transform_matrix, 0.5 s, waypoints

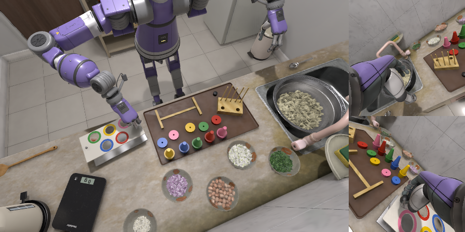R 429 -268 125, 1 0 -100, 93 36 1, 14, tips 15 32 124, 25 61 125, 6 61 125, -10 43 55. L 333 401 267, 0 0 -100, -100 -7 0, 60, tips 15 -9 124, 24 -85 126, 6 -85 125, -10 -40 66. Base. Camera 806 -199 855, -42 13 -90, 34 94 -2
right matrix: -0.356 0.934 0.008 0.429 0.935 0.356 0.000 -0.268 -0.003 0.008 -1.000 0.125; gripper: 0.014; thumb: 0.015 0.032 0.124; index: 0.025 0.061 0.125; middle: 0.006 0.061 0.125; ring: -0.010 0.043 0.055
left matrix: 0.069 -0.998 -0.002 0.333 -0.998 -0.069 0.000 0.401 0.000 0.002 -1.000 0.267; gripper: 0.060; thumb: 0.015 -0.009 0.124; index: 0.024 -0.085 0.126; middle: 0.006 -0.085 0.125; ring: -0.010 -0.040 0.066
base: 0.000 0.000 0.000

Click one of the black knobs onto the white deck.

right matrix: -0.356 0.935 0.008 0.430 0.935 0.356 0.000 -0.268 -0.003 0.008 -1.000 0.119; gripper: 0.000; thumb: 0.020 0.061 0.112; index: 0.021 0.046 0.119; middle: 0.005 0.048 0.118; ring: -0.010 0.042 0.056
left index: 0.024 -0.084 0.126; middle: 0.007 -0.085 0.126
